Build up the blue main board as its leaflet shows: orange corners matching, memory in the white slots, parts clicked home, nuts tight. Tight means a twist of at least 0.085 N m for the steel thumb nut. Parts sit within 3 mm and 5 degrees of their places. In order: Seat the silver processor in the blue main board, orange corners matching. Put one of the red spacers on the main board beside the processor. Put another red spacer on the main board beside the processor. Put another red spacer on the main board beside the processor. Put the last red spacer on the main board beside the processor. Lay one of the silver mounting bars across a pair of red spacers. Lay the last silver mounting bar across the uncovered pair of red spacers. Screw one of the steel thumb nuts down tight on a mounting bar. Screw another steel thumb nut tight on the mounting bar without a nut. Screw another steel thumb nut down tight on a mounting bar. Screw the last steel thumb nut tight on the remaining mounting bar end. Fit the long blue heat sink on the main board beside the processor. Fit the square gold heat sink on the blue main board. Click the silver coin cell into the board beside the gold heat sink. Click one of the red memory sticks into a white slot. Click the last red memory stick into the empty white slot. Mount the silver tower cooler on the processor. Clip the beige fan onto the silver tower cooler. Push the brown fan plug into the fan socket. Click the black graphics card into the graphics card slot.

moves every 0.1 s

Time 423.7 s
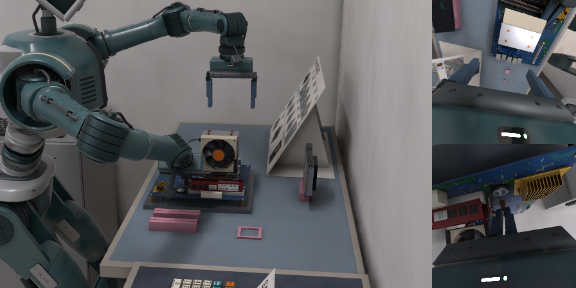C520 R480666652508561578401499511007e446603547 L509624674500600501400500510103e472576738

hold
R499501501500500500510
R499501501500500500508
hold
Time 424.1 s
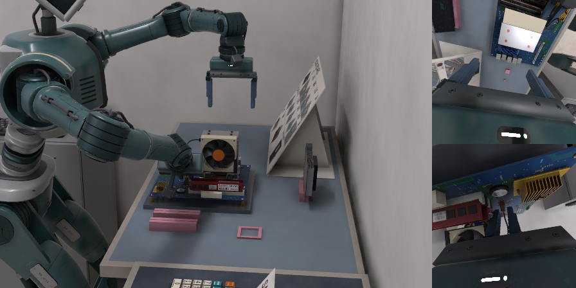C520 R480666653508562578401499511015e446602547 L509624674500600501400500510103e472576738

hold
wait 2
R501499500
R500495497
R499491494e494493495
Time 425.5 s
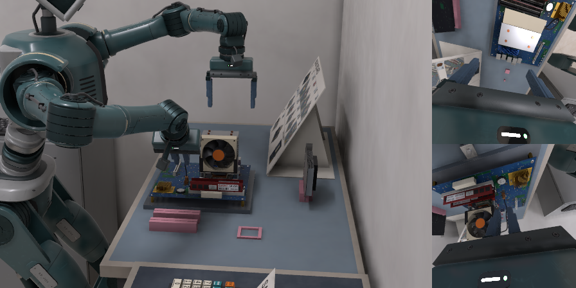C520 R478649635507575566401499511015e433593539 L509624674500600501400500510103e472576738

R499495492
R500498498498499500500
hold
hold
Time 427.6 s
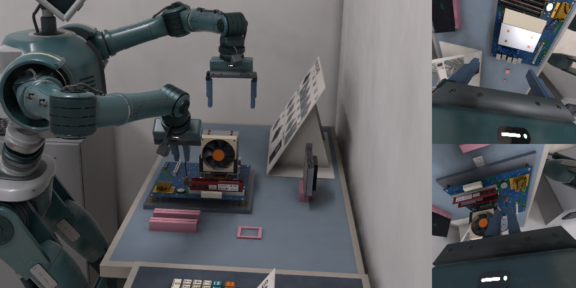C520 R478645631505585552400499510015e434589540 L509624674500600501400500510103e472576738

R505476482472501503500e522463520
R506473480469501504500
R505473480470500504500
R504477484475500503500
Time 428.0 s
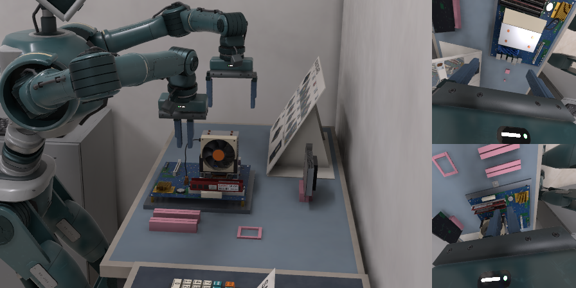C520 R481634623500599512401499510015e443573549 L509624674500600501400500510103e472576738

R502483488482500502500
R501492494491500501500
R500497498497500500500
hold
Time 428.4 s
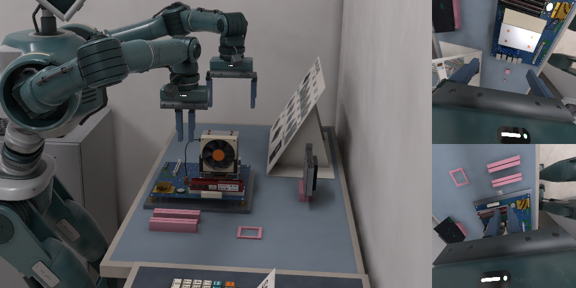C520 R481630621500600500401499511015e446568555 L509624674500600501400500510103e472576738

hold
B501500501
R500501500 B504501511
B509502528
B514504545
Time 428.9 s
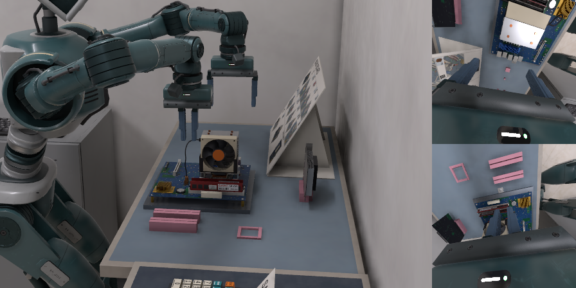C520 R484631624500600501400500507015e452568557 L510623678500600501400500506103e471576741

B518505556
B519505558
B516504550
B511502535
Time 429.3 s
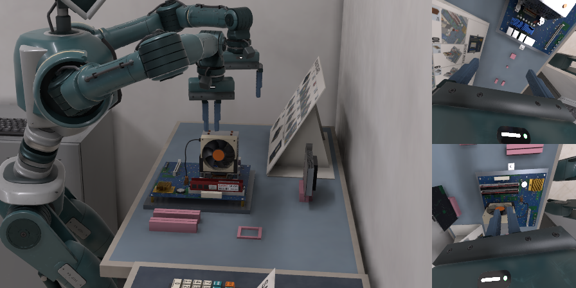C520 R498631643499600500400499491015e476568571 L515624701500600501401500490103e465576756

R499499499500500500500 B505501517
hold
hold
R500500500
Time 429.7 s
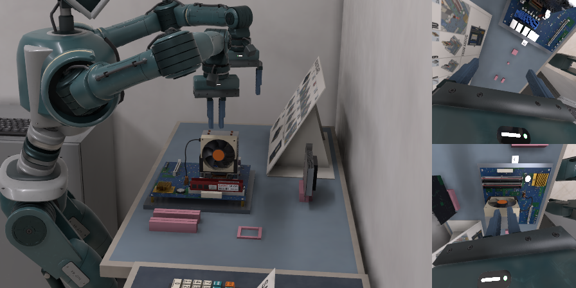C520 R499630647499600500401499488015e480568574 L515623705500600501401500487103e463576759

hold
hold
hold
R504494500500500500531 L498494502
R512490500500501500500 L495489507
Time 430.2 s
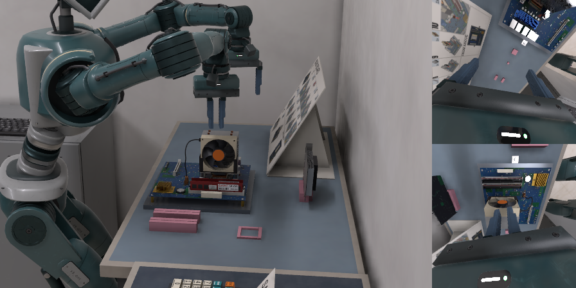C520 R500630647499600500401499488015e480568575 L514623705500600501401500487103e463576759

R527496501501503500500 L487493520
R542506502502505501500 L479501532
R552511503502506501500 L474507540
R555512502502505501500e515508519 L472508542e471504541
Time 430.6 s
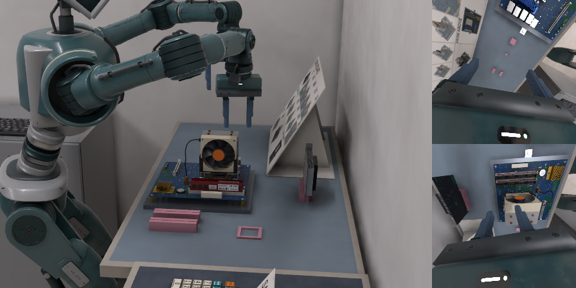C520 R516631648498600502400498494046e484570579 L506622717500600501401500487103e456576771

R555513502502505500500e515508521 L473508540e470504538
R555513502503506500500e516510524 L476508536e472505532
R555513502503506500500 L483509525
R555513502502506500500 L491509514
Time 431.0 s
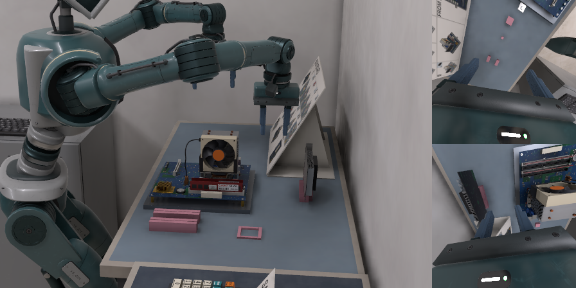C520 R539636648497600506400497502046e491575589 L496626731500600501401501487103e444578785

R553512502502505500500 L496507505
R548512502502505500500
R534512502502504499500
R520511501501502499500
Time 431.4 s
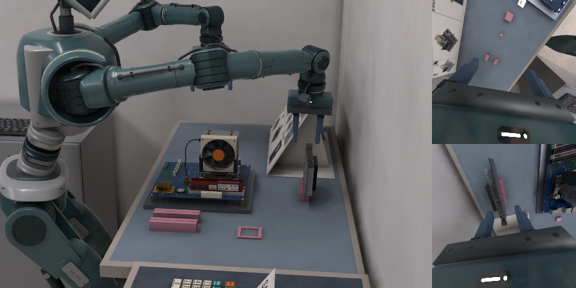C520 R558642649496600509401495510046e497582604 L495627733500600501401500487103e443579786

R509506500
R503502501
hold
hold
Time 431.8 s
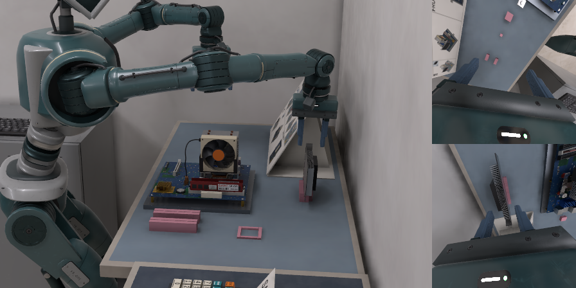C520 R561643649497600509401496510046e498584606 L495627733500600501401500487103e443579786

hold
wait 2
R502507500
R503514500
R502519501500501500500
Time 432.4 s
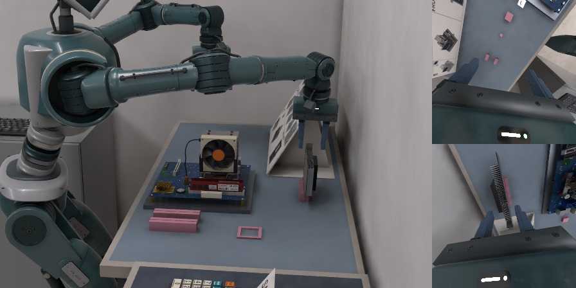C520 R561646649497600509401496510046e498586607 L495627733500600501401500487103e443579786

R501521501
R500522501
R500520500
R500515500
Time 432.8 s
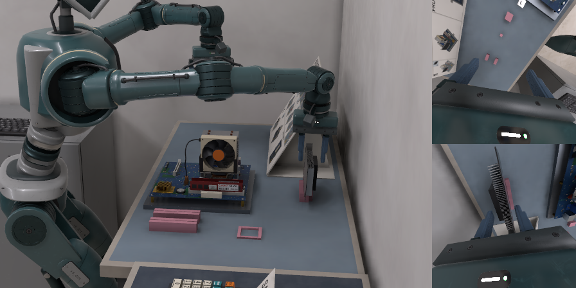C520 R561655650497600509401496511046e499590607 L495627732500600501401500487103e443579786

R500510500
R500505500
hold
hold
hold
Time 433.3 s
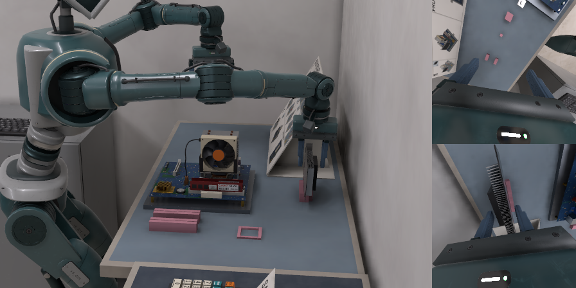C520 R561658650497600509401496511046e499591607 L495627732500600501401500487103e443579786

hold
R500500500500500500460
R500500500500500500460
R500500500500500500460
R500500500500500500464
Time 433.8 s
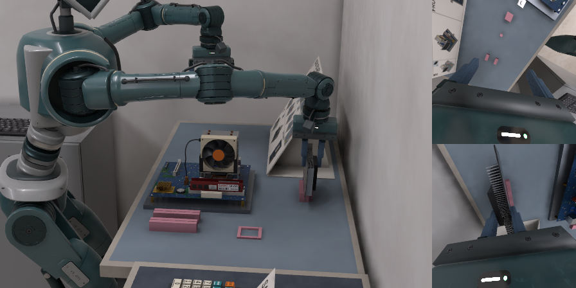C520 R561658650497600509401496511028e499591607 L495627733500600501401500487103e443579786

hold
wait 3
R500493500
R499484500
R493472502
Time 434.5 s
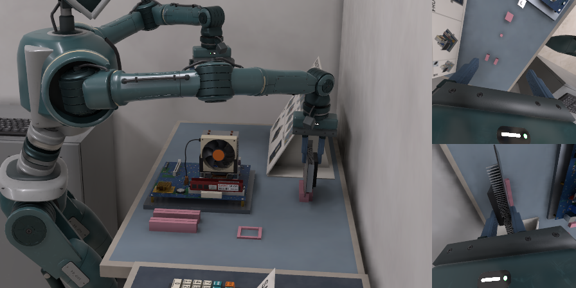C520 R561654650497600509401496511027e499590606 L496627732500600501401500487103e443579786

R485468504
R475464507e492473482
R466460510e489469479
R461460511500500499500
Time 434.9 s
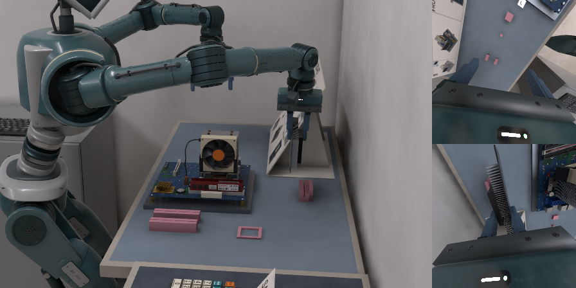C520 R549638653498600509401497511027e495579599 L495627732500600501401500487103e444579786

R459461511
R458464512
R455466513
R453469513
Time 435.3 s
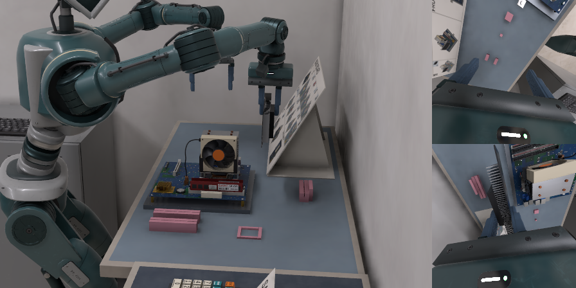C520 R531623658499600509401498511027e490569591 L495627733500600501401500487103e444579786

R451473514499499500500e487479493
R450478515e488481495
R448484516500500500500e489483497
R446490516
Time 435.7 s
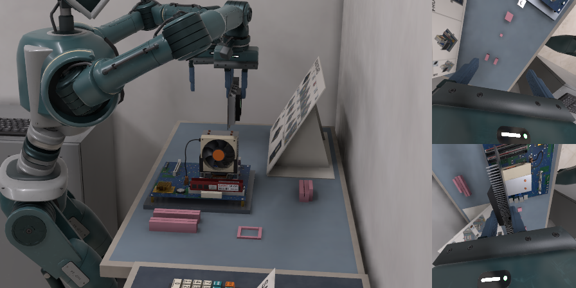C520 R510615664500600509401499511027e485561588 L495627733500600501401500487103e444579786

R445497516500500500500
R446504516
R447510516
R451517515500500500500e499490513
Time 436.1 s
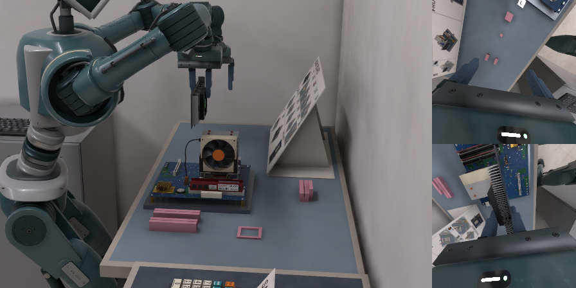C520 R487617670501600509401500511027e482557590 L495627733500600501401500487103e443579786

R457524513e501491516
R470530509e505499515
R482534506e508505513
R493535503e509509511
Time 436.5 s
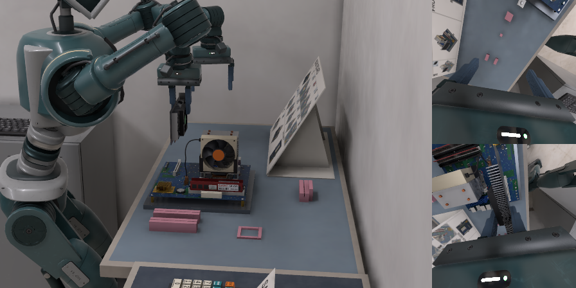C520 R476631674501600509401500511027e484556596 L495627732500600501401500487103e444579786

R498532501e509510509
R499532500e509511508
R500531500e509511509
R500526500e508510508
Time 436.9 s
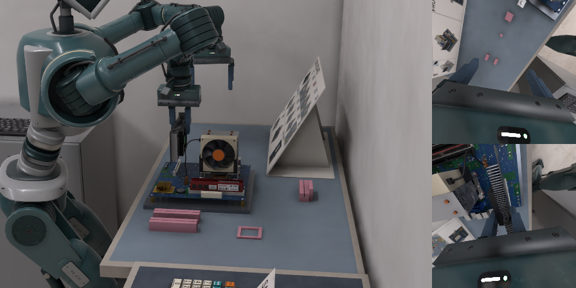C520 R475644674501600509401500511027e488561600 L495627733500600501401500487103e443579786

R500519500e506507506
R500510500
hold
hold
R500499500
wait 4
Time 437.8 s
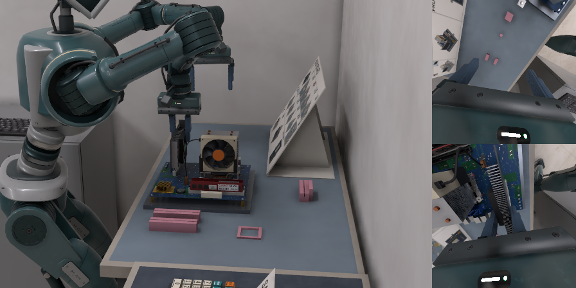C520 R475648674501600509401500511027e490563602 L495627733500600501401500487103e444579786

R500501500
R500504500
R500505500
R500504500
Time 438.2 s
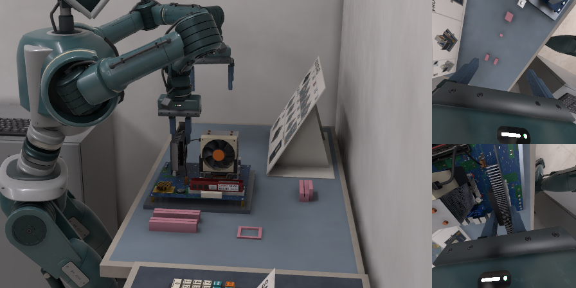C520 R475650674501600509401500511027e490563602 L495627733500600501401500487103e444579786

R500504500
R500504500
hold
hold
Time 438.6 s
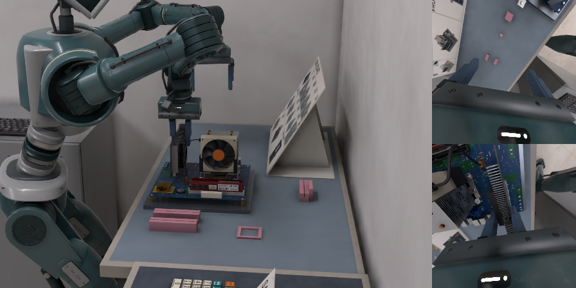C520 R475652674501600509401500511027e491564603 L495627733500600501401500487103e444579786

hold
R500501499
R500502499
R500504500
R500506500
R500508499
R500510499
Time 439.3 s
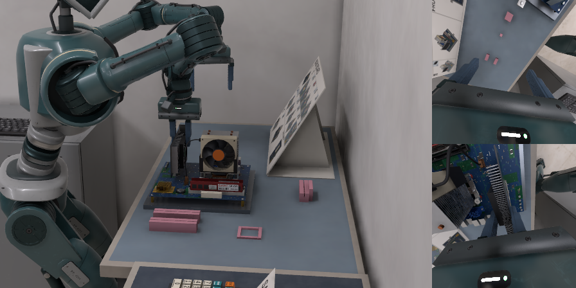C520 R475652674500600509401500511027e491565603 L495627732500600501401500487103e444579786

hold
R500510499
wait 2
R500506499
R500503499
R500500499
